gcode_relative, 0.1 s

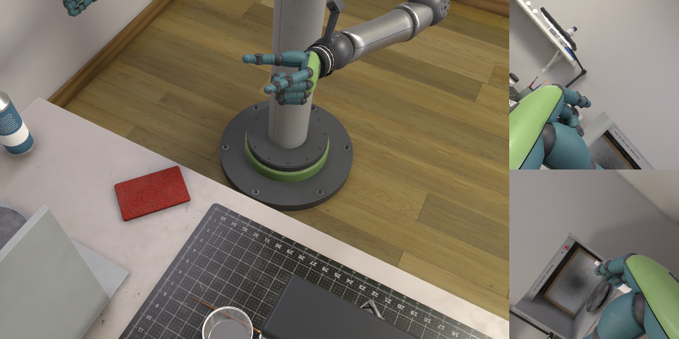R 494 -256 966, 69 72 7, 72 -69 6, 96, tips 15 -12 123, 21 106 124, 4 106 125, -13 107 122, -28 104 102. L 574 211 1048, 73 -66 18, -61 -74 -28, 72, tips 15 12 123, 15 -106 124, 6 -43 74, -10 -40 66, -22 -39 60. Camera 1100 524 1650, -48 -30 -82, -53 85 0

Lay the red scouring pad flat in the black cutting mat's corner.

T2 G91 G1 X7.8 Y-27.7 Z-13.9 A1.9 B2.4 C-4.2 S71.5
